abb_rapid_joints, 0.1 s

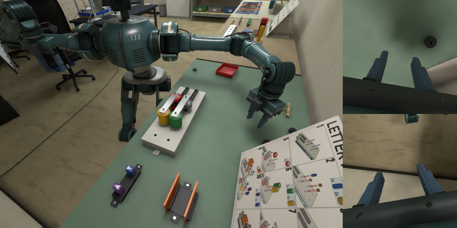R joints 117 68 -77 127 -57 112 -114, 289 -264 242, 0 1 -100, -1 100 1, 62. L joints 99 83 -93 79 -90 96 115, 403 574 88, 0 -1 -100, 87 49 -1, 44. Torso joints 285. Base. Camera 844 310 542, -71 -10 -70, -10 99 -5
T_ROB_R: MoveAbsJ [117.3,68.3,-77.4,127.0,-56.8,112.3,-113.8], vmax, fine, tool0;
T_ROB_R: g_MoveTo 61.6;
T_ROB_L: MoveAbsJ [98.8,83.0,-93.3,78.9,-89.6,95.7,115.3], vmax, fine, tool0;
T_ROB_L: g_MoveTo 44.0;
Set_torso [285.0];
Set_base [0.0,0.0,0.0];

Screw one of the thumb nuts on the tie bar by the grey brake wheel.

T_ROB_L: MoveAbsJ [96.7,76.2,-94.3,64.4,-89.7,92.5,122.6], vmax, fine, tool0;
Set_base [0.2,-0.1,0.0];
